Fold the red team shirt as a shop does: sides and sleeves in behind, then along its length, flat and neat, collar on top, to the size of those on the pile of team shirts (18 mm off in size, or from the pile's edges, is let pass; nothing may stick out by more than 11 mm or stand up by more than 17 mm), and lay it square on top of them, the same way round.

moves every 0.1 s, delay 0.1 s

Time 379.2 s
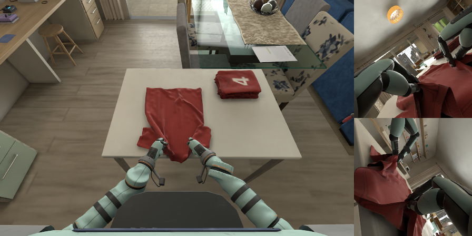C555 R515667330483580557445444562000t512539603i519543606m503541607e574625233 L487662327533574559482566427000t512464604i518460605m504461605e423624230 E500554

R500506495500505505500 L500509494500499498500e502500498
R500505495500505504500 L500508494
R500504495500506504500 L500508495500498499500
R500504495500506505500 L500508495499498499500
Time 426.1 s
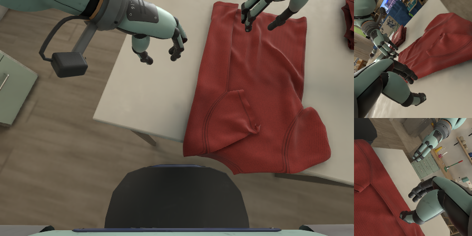C574 R540563312496600508400497497032t513517604i518561605m503561605e618512264 L491564301499599510405502470032t513483604i518439606m504438605e417476263 E500554

R487502475498494499500 L488500534505492500500
R485502474498495499500 L489500535505492501500e514499506
R484503473497495498500 L490500536505492501500e517499508
R483504473497494498500 L492500538506492500500
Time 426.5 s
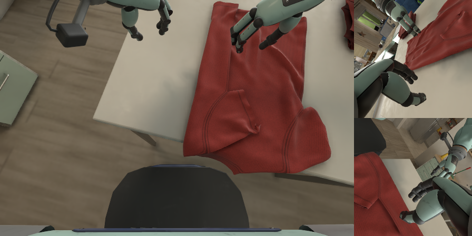C574 R535564303497600506401498490032t513517604i518561605m503561605e618511264 L486564314498599515408504461032t513483604i518439606m504438605e420475265 E500554

R482504474498494499500 L493501538505493500500
R481505476498495499500 L494502536505493500500
R483504479498496500500 L496501531504494500500
R486503482498496500500 L498501525503495500500
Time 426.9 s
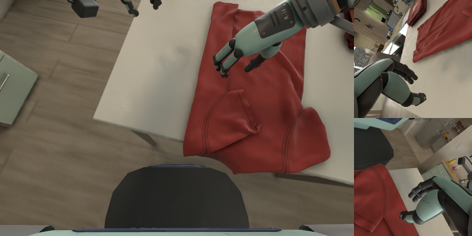C574 R526567291500600502402500481032t513517604i518561605m503561605e614510269 L483566333495597522414507450032t513483604i518439606m504438605e426478271 E500554

R490502487 L499500518503496500500
R493501492500498500500e494498506 L500499511
R496500495500499500500e495498504 L500499504
Re498499502
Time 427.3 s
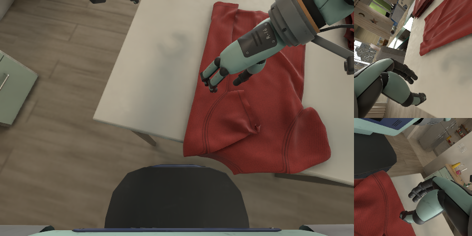C574 R522568286500600500403500477032t513517604i518561605m503561605e612509271 L482566340494597524416508447032t513483604i518439606m504438605e428480273 E500554

hold
L500498499
hold
hold
hold
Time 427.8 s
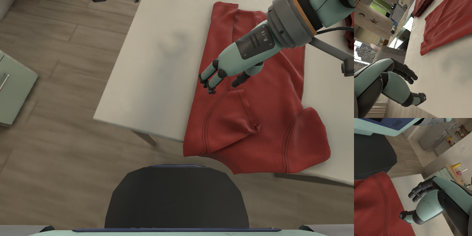C574 R522568286500600500403500478032t513517604i518561605m503561605e612509271 L482566341494597525416509447032t513483604i518439606m504438605e428480273 E500554

hold
R500499499 L499499498
hold
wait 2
B500499497
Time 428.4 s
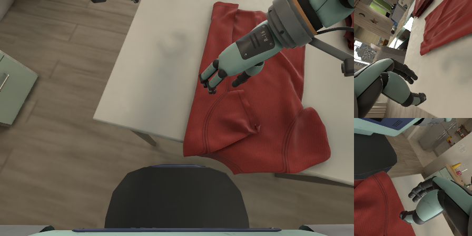C574 R522569286500600500403500478032t513517604i518561605m503561605e612509271 L482566341494597525416509447032t513483604i518439606m504438605e428480273 E500554

B500496486
B500491471
B500487457
B499484445
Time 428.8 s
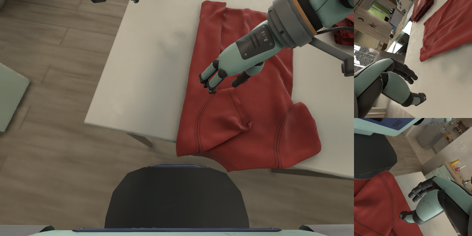C574 R523568286500600500403501478032t513517604i518561605m503561605e611509273 L482566341495597525416509447032t513483604i518439606m504438605e427480272 E500554

R502499499 B499481436
B499479431
B499479430
B499480432
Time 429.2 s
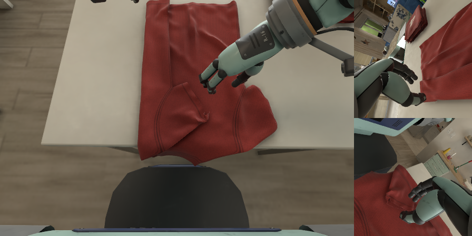C574 R522569286500600500403500478032t513517604i518561605m503561605e612509271 L482566340494597525416508447032t513483604i518439606m504438605e428480273 E500554

B499482438
B499485447
B499488460
B500492474
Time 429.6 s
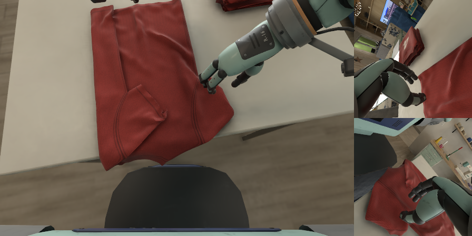C574 R522569286500600500403500478032t513517604i518561605m503561605e611509271 L482566341494597525416508447032t513483604i518439606m504438605e427480273 E500554

B500497489
hold
hold
hold
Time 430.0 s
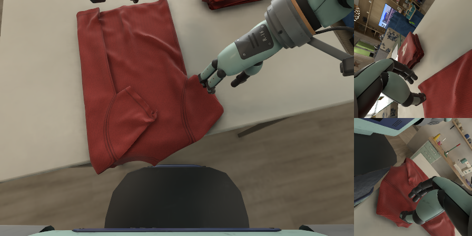C574 R522569286500600500403500478032t513517604i518561605m503561605e612509271 L482566341494597525416509447032t513483604i518439606m504438605e428480273 E500554

hold
R501500498t500502500i500498500m500498500 L502499500t500498500i500502500m500502500
R501501498t500508499i500495500 L502500502500501500500t500495499i500505499m500502499
R501502498500499500500t500502500i500499500 L503500504t500498500i500501500m500501500
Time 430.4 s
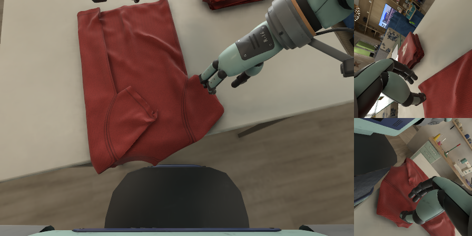C574 R522569286500600500403500478028t513519604i518560605m504560605e612509271 L483567341494597525416508447029t513482604i517441606m504440605e428481274 E500554

R501503497t501509498i500494499m500497499 L504500506499502500500
R503504496500499500500t500498500i500501500m500500501 L506502508499503501500
R504506496m500501500 L507504510499503500500
R504508496500499500500 L508505510499503500500
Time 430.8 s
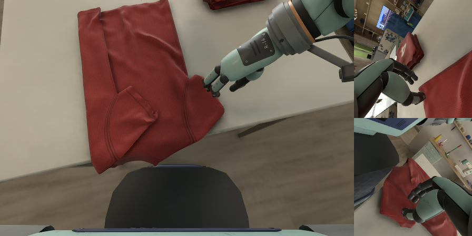C574 R524572285500600500403500476024t513522604i518558605m504559605e613511270 L485568345494597523414507450028t513481604i518440606m504440605e427485279 E500554

R503508495500498500500 L508506510500503500500
R503508496i500501500 L507508510500504500500
R502509497500499500500 L507509509499504501500
R501509497500498500500 L506509508499503501500
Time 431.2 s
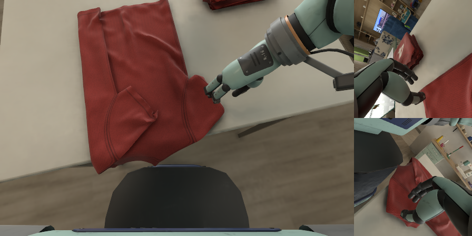C574 R525576283500600500403500474027t513520604i518560605m504560605e614513270 L489572350494597522411505455028t513481604i518440606m504440605e427493285 E500554

R501509497 L506510508499503500500
R501509498500499500500 L506510507499504500500
R500509499 L505511507500504500500
R499510499 L504512506500502500500
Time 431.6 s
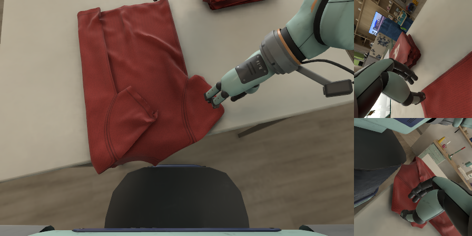C574 R526581283499600500404499472028t513519604i518560605m503560605e614515272 L492577354495598520409504460028t513481604i518440606m504440605e427500290 E500554

R499510499 L504513505500501500500
R500510499 L504514504
R500510499 L503515504
R499508499 L502513503
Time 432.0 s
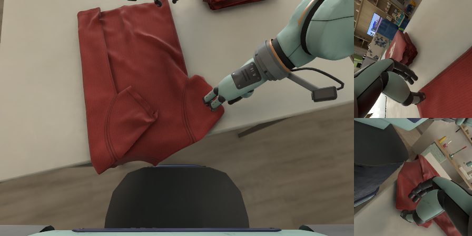C574 R526586283499600500404499472028t513519604i518560605m503560605e614518273 L493584356495598520408503460028t513481604i518440606m504440605e430506293 E500554

R499506499 L501510502
R499504499e498501504 L500507500
R499502498e497499503 L500504499
L500501499
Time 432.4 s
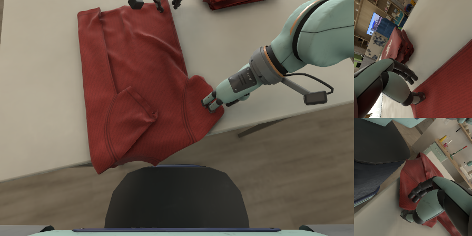C574 R526589283499600500404499472028t513519604i518560605m503560605e613518274 L494588358495598520408503460028t513481604i518440606m504440605e431509294 E500554

R500499499
hold
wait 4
R500498498 L500498498
hold
